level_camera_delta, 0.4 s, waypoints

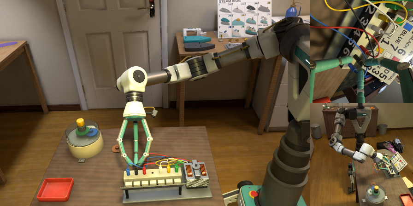R -90 628 586, 1 68 -73, 5 -73 -68, 26, tips 0 -28 200, 12 7 199, -14 6 199. Camera 719, -2 56 83, 100 4 0

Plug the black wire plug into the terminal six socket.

R514444566511487497512t500504500i510505501m491507500
